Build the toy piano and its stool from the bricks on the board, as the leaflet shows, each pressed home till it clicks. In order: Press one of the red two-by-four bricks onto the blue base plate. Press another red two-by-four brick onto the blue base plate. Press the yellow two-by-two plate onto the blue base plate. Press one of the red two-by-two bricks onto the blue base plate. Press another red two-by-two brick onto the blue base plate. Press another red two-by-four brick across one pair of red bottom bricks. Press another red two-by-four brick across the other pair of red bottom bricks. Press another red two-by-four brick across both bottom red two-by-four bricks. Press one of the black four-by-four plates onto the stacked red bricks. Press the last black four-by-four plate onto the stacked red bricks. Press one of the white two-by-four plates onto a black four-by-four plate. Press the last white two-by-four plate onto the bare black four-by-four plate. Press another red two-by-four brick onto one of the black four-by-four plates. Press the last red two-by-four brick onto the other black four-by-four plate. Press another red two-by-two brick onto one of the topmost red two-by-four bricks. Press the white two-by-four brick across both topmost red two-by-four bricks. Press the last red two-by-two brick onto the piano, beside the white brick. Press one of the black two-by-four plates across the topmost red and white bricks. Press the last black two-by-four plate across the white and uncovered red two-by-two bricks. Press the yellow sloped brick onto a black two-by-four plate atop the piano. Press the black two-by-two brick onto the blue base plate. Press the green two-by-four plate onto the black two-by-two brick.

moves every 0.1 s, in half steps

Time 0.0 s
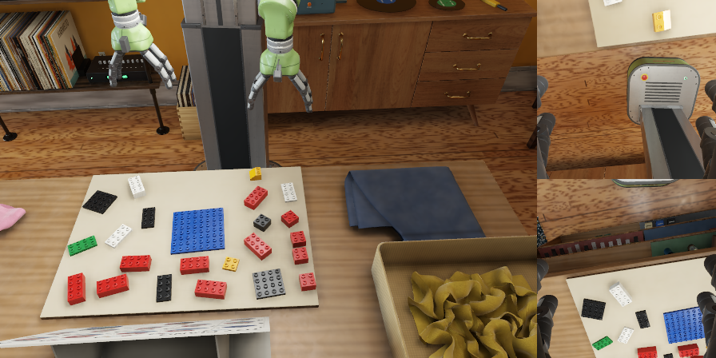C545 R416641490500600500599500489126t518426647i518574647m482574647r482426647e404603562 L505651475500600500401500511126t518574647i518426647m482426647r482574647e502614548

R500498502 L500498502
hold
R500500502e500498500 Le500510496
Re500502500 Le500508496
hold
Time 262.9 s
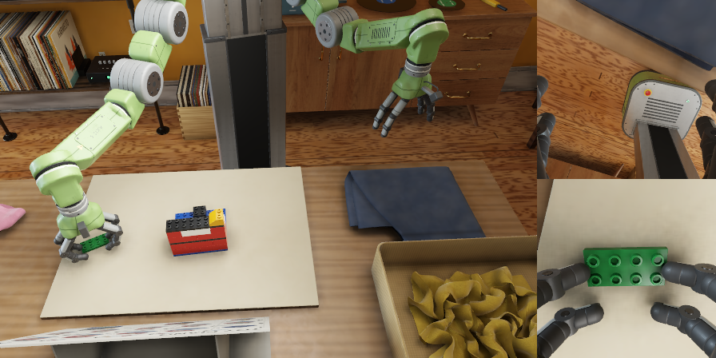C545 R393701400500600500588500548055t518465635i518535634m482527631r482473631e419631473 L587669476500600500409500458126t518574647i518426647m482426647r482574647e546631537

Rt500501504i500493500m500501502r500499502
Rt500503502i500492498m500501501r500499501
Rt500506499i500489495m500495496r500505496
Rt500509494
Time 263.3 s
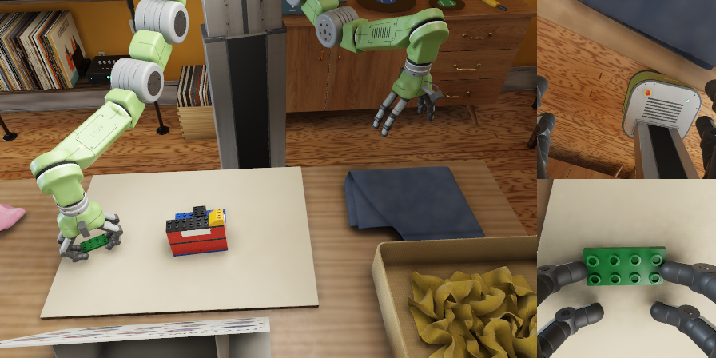C545 R393701400499600500588501548056t518462638i518534633m482526631r482474631e419631473 L587669477500600500409500458126t518574647i518426647m482426647r482574647e546631537

Ri500490495
hold
R500498504
R502492504
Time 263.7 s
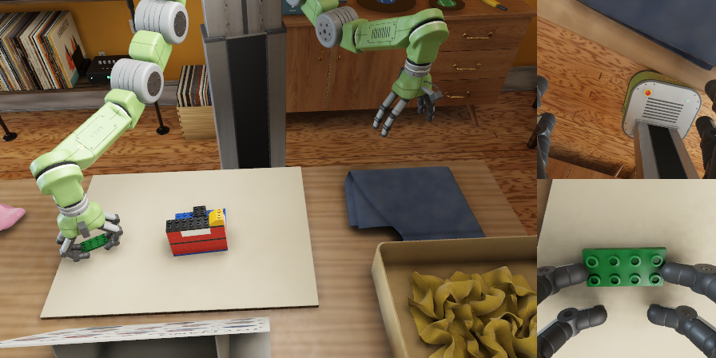C545 R393701401500600500588500548054t518464634i518534632m482524629r482476629e419632473 L587669476500600500409500458126t518574647i518426647m482426647r482574647e546631537

R505480506
R511470507500502498500
R529462511500504498500
R552456519500508500500
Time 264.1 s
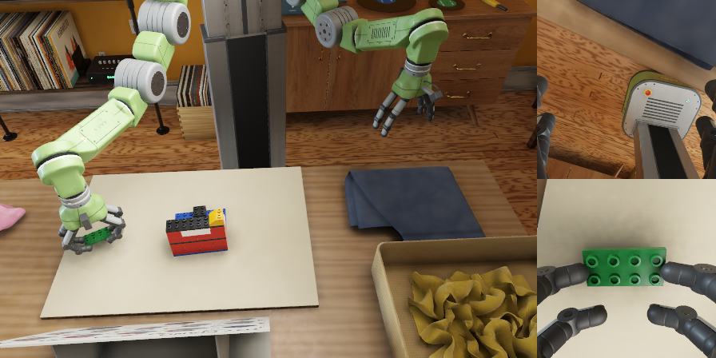C545 R396696402500600500589500546054t518464634i518534632m482524629r482476629e420633475 L587669476500600500409500458126t518574647i518426647m482426647r482574647e546631538

R577452527500512500500
R595452531500516500500
R604452532502520500500
R604454534502522500500
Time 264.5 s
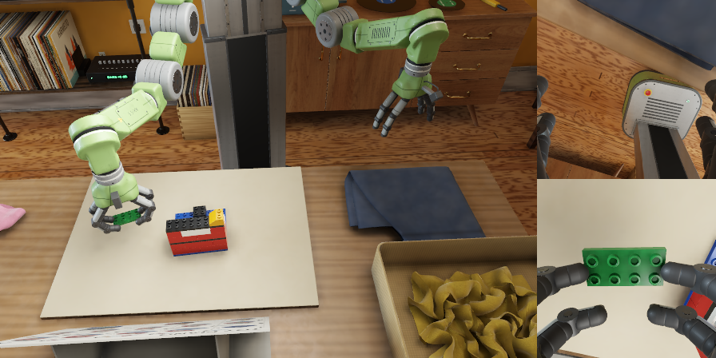C545 R417684408500600499594501534054t518464634i518534632m482524629r482476629e430637483 L587669477500600500409500458126t518574647i518426647m482426647r482574647e546631538

R606464534502522498500
R608476536502522498500
R608492536502522500500
R606508536502520500500
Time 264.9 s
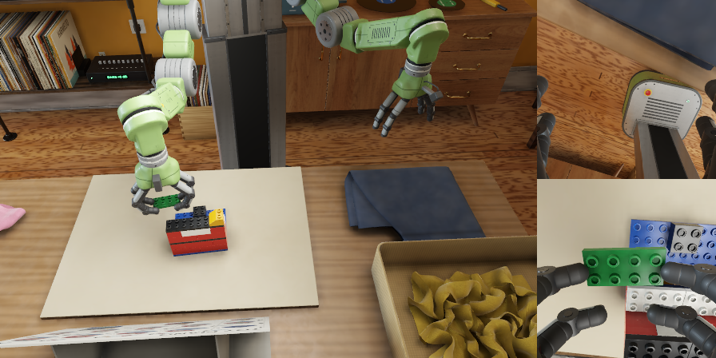C545 R440681415499600499598501518054t518464634i518534632m482524629r482476629e439640489 L587669477500600500409500458126t518574647i518426647m482426647r482574647e546631537

R589522529502514498500
R567530524502510498500
R542528514502506498500
R521522508
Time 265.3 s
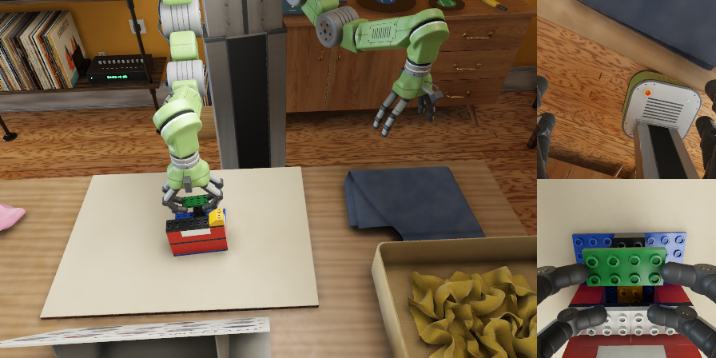C545 R453686419500600500599500512054t518464634i518534632m482524629r482476629e444644493 L587669477500600500409500458126t518574647i518426647m482426647r482574647e546631537

R507512505
R502504504
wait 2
R498498502
hold
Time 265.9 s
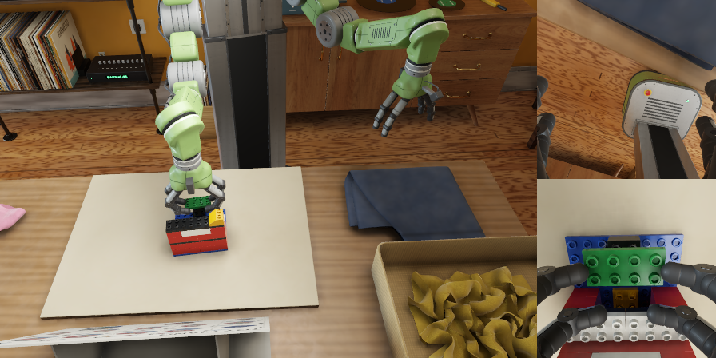C545 R453688420500600500599500512054t518464634i518534632m482524629r482476629e444645494 L587669477500600500409500458126t518574647i518426647m482426647r482574647e546631537

R498508502498502502500
R500524500496502504500
R500528500496502504500
R500518502
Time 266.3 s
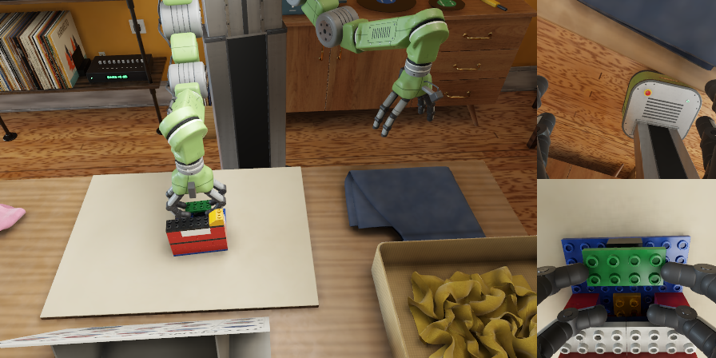C545 R453691419498600499599502511054t518464634i518534632m482524629r482476629e444646495 L587669477500600500409500458126t518574647i518426647m482426647r482574647e546631537

R500508502498500500500
R500506502
R498510502
R498516502498500500500
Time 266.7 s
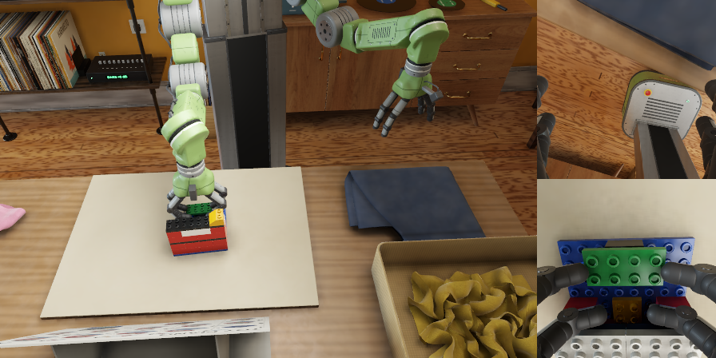C545 R453693419498600498599503511055t518464634i518534632m482524629r482476629e444647495 L587669477500600500409500458126t518574647i518426647m482426647r482574647e546631537

R498522504496500500500
R499526506496500498500
R499526506500500498500
R496526504506500499500
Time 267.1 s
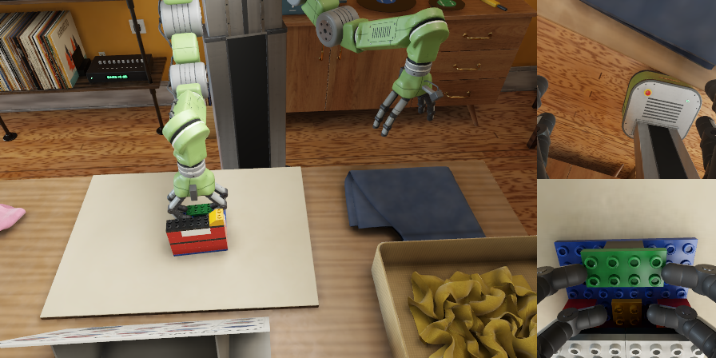C545 R454695419498600495599503511055t518463632i518534630m482524629r482476629e444648496 L587669477500600500409500458126t518574647i518426647m482426647r482574647e547631537

R498526504508500501500
R498524504506500499500
hold
hold
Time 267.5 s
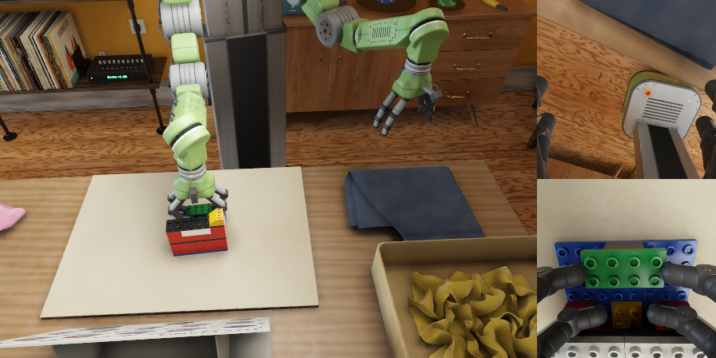C545 R454695419497600499599503511055t518463632i518534629m482524629r482476629e445647494 L587669477500600500409500458126t518574647i518426647m482426647r482574647e547631537

R496508504498500498500t500506500i500493500
R498496502t500502500i500497500
R498492502498500498500t500499500i500500501m500501500r500499500
R498490502t500498502i500501502m500502500r500498500
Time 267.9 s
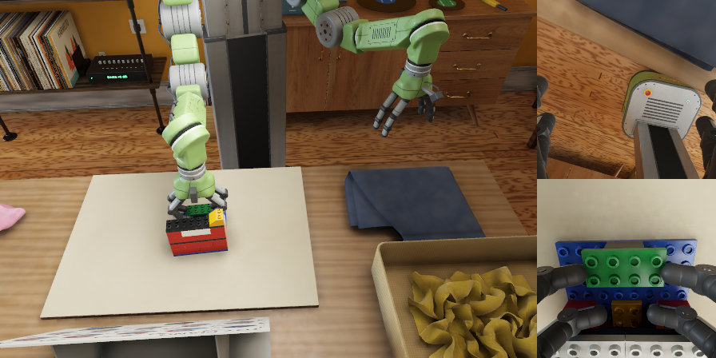C545 R454695419497600499599503511055t518463632i518534630m482524629r482476629e445647495 L587669476500600500409500458126t518574647i518426647m482426647r482574647e547631537

R498488504i500502503m500503500r500497500
R498488504t500497504i500503504m500504500r500496500
R500490502t500495509i500507511m500509510r500491510
R500490500t500490511i500508512m500514516r500486516
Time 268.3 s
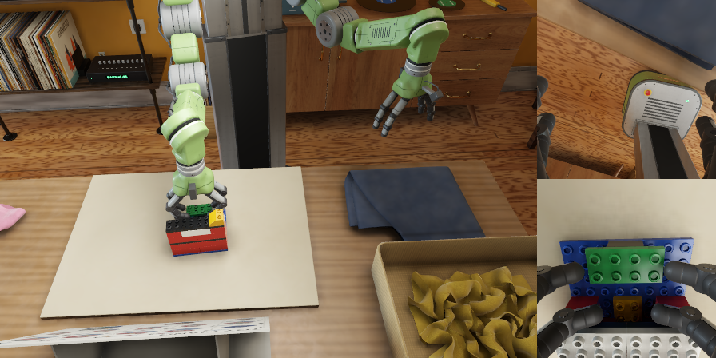C545 R453692419498600498599503511064t518459638i518538636m482530631r482470631e444647495 L587669477500600500409500458126t518574647i518426647m482426647r482574647e546631538

R500490500t500488509i500513510m500519515r500481515
R498490502t500486504i500516505m500520508r500480508
R498484502t500486501i500518502m500521503r500479503
R498478502t500483500i500519501m500520501r500480501
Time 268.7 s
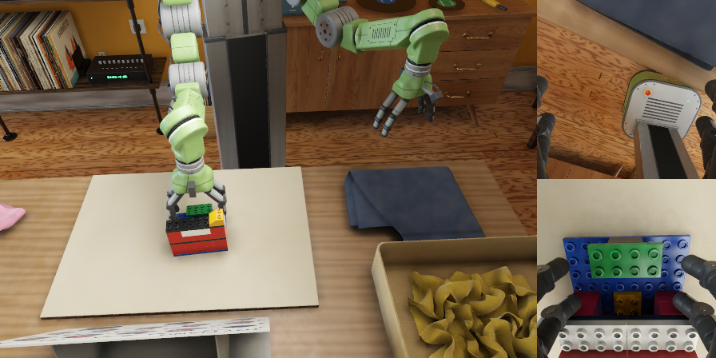C545 R453690419498600498599503511099t518442647i518557647m482554646r482446647e444646495 L587669476500600500409500458126t518574647i518426647m482426647r482574647e546631537

R500470504t500487500i500517500m500520500r500481500
R500462502t500491501r500487500
R500458502t500495500
R500456502t500496499r500498500
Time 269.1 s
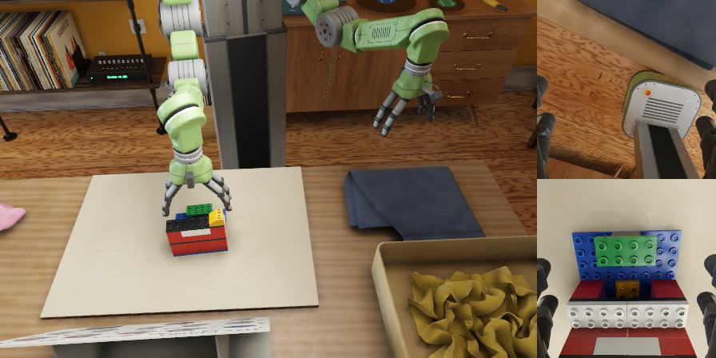C545 R453683419498600498599503511126t518427647i518574646m482574646r482426647e445643494 L587669477500600500409500458126t518574647i518426647m482426647r482574647e546631537

R501458506502500498500t500499499
R501458506
R499456506
R499456508
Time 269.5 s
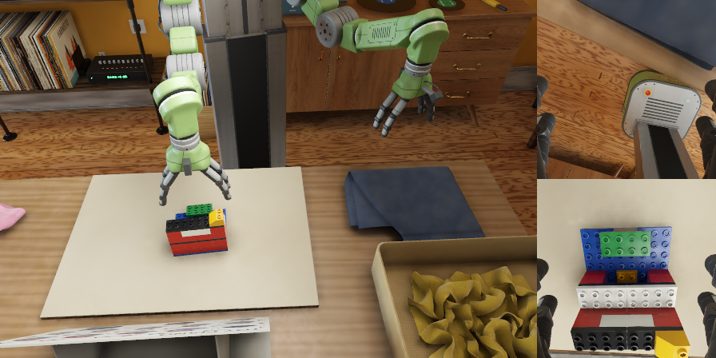C545 R454674420499600498599502511126t518426646i518574647m482574646r482426647e445638493 L587669477500600500409500458126t518574647i518426647m482426647r482574647e546631537

R499458508
R501458508502500498500
R501456506
R499458508
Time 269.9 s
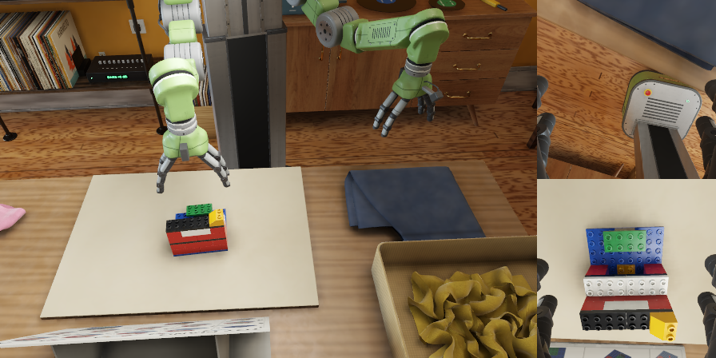C545 R454664421500600499599501511126t518426646i518574647m482574646r482426647e444631493 L587669477500600500409500458126t518574647i518426647m482426647r482574647e546631537

R501458508
R501458508
R501464506502500500500
R499472506
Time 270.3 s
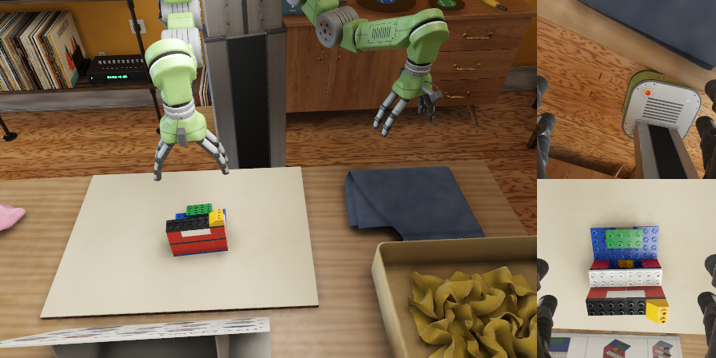C545 R454657423500600499599501511126t518426646i518574647m482574646r482426647e444622494 L587669477500600500409500458126t518574647i518426647m482426647r482574647e546631537

R498484504
hold
Re500486502 Le500502498
hold
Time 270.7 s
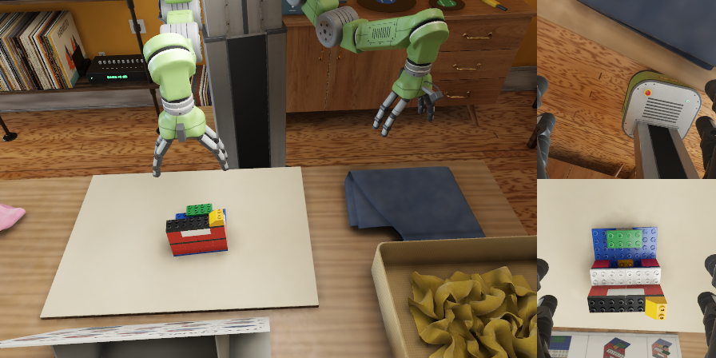C545 R454654423500600500599500511126t518426646i518574647m482574646r482426647e444619495 L587669476500600500409500458126t518574647i518426647m482426647r482574647e546631537

R500498502
hold
hold
hold
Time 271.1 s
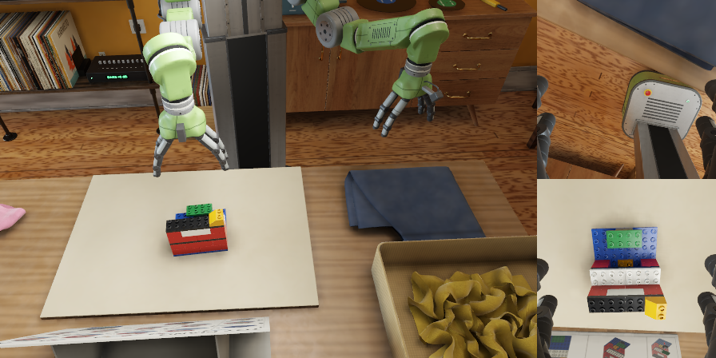C545 R454654423500600500599500511126t518426646i518574647m482574646r482426647e444618495 L587669477500600500409500458126t518574647i518426647m482426647r482574647e546631537

hold
hold
hold
hold
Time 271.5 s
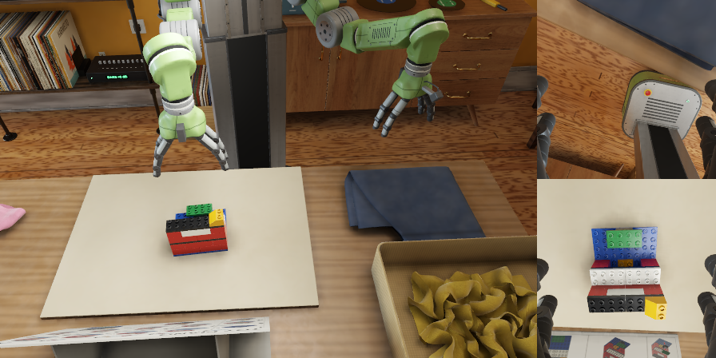C545 R454654423500600500599500511126t518426646i518574647m482574646r482426647e444618495 L587669477500600500409500458126t518574647i518426647m482426647r482574647e546631537

done
